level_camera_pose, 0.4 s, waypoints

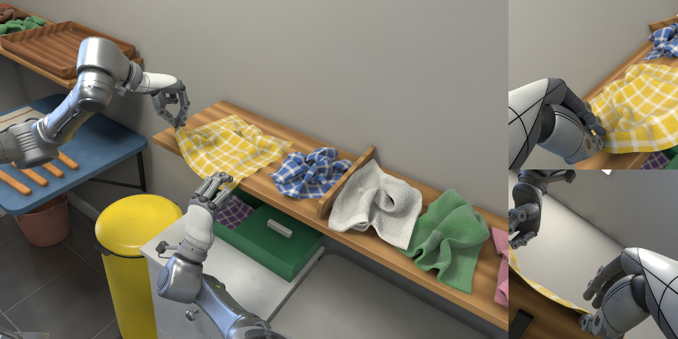R -26 560 687, 53 -18 83, -10 -98 -15, 17, tips 16 33 134, 25 67 135, 7 64 135, -11 43 71. L -152 494 839, 22 97 12, -77 24 -59, 0, tips 18 -44 133, 26 -56 135, 7 -54 134, -11 -46 61. Base. Camera 1637, 4 60 80, 100 -7 0
R493640422553482583490402485017t500500500i500500500m500500500r500500500 L462623460522597512423524441000t500500500i500500500m500500500r500500500 B500500500

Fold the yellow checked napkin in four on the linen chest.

R493638421554489583494401491003t501507500i500492500m500492500r500501500 Lt502482492i497511495m499507497
